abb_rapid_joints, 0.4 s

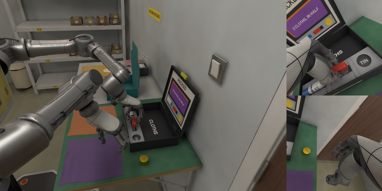R joints 78 72 -68 119 -119 91 -86, 569 -266 202, 0 0 -100, 86 -50 0, 57, tips 13 14 134, 25 87 136, 6 88 135, -11 88 131. L joints 86 30 -83 79 -123 67 -103, 688 -33 95, -3 -3 -100, -100 -1 3, 15, tips 16 -34 134, 26 -65 136, 7 -66 135, -11 -46 60. Torso joints 694. Base. Camera 563 -743 701, 20 82 -53, 97 -22 2
T_ROB_R: MoveAbsJ [78.3,72.1,-68.0,118.8,-119.3,91.1,-86.3], vmax, fine, tool0;
T_ROB_R: g_MoveTo 57.0;
T_ROB_R: Set_thumb [12.7,14.5,133.9];
T_ROB_R: Set_index [24.7,87.4,135.6];
T_ROB_R: Set_middle [6.4,88.0,135.4];
T_ROB_R: Set_ring [-11.2,88.2,131.3];
T_ROB_L: MoveAbsJ [86.3,29.7,-82.7,79.3,-122.6,67.1,-102.5], vmax, fine, tool0;
T_ROB_L: g_MoveTo 15.2;
T_ROB_L: Set_thumb [15.9,-34.3,134.2];
T_ROB_L: Set_index [26.2,-65.0,135.5];
T_ROB_L: Set_middle [7.2,-66.4,134.8];
T_ROB_L: Set_ring [-11.2,-46.3,60.2];
Set_torso [694.4];
Set_base [0.0,0.0,0.0];

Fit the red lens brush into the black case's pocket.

T_ROB_R: g_MoveTo 57.1;
T_ROB_R: Set_thumb [12.5,14.4,133.9];
T_ROB_R: Set_index [24.7,87.2,135.6];
T_ROB_R: Set_middle [6.4,87.6,135.3];
T_ROB_R: Set_ring [-11.3,88.0,131.3];
T_ROB_L: MoveAbsJ [85.3,28.2,-84.0,78.1,-124.2,66.5,-102.5], vmax, fine, tool0;
T_ROB_L: g_MoveTo 0.5;
T_ROB_L: Set_thumb [16.9,-48.2,130.2];
T_ROB_L: Set_index [24.4,-57.2,132.8];
T_ROB_L: Set_middle [6.8,-60.4,132.2];
T_ROB_L: Set_ring [-11.1,-45.7,60.3];
